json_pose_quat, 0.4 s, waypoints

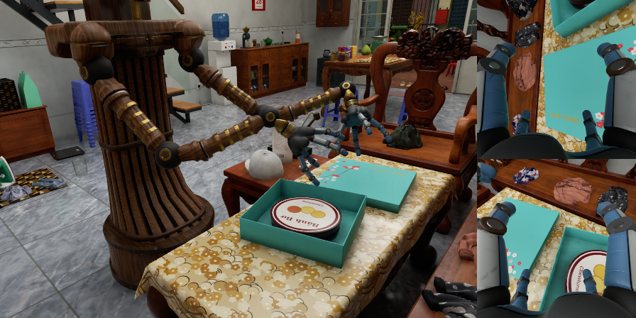R 851 263 217, 68 45 -59, 0 -79 -61, 195, tips 0 -110 179, 109 0 179, 0 109 179, -110 0 179. L 864 537 211, 56 -44 -70, -71 -69 -13, 195, tips 0 110 179, 110 0 179, 0 -110 179, -109 0 179. Camera 1457 -853 714, -65 66 -37, 72 69 -4
{"right": {"position": [0.851, 0.263, 0.217], "rotation": [0.299, -0.883, 0.116, -0.343], "gripper": 0.195, "thumb": [0.000, -0.110, 0.179], "index": [0.109, 0.000, 0.179], "middle": [0.000, 0.109, 0.179], "ring": [-0.110, 0.000, 0.179]}, "left": {"position": [0.864, 0.537, 0.211], "rotation": [0.092, 0.838, -0.385, 0.375], "gripper": 0.195, "thumb": [0.000, 0.110, 0.179], "index": [0.110, 0.000, 0.179], "middle": [0.000, -0.110, 0.179], "ring": [-0.109, 0.000, 0.179]}}

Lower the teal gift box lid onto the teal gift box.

{"right": {"position": [0.840, 0.396, 0.195], "rotation": [0.363, -0.867, 0.106, -0.325]}, "left": {"position": [0.817, 0.666, 0.186], "rotation": [0.032, 0.804, -0.441, 0.397]}}
